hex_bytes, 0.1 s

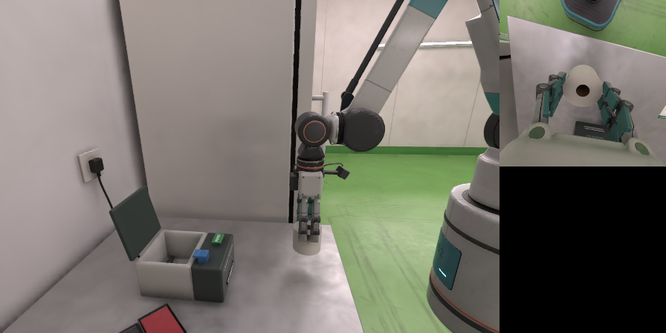R 141 362 595, 1 100 0, -13 0 -99, 71. Camera 479, -1 32 95, 100 2 0

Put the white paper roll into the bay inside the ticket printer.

7A08186F47F67EA8007AD
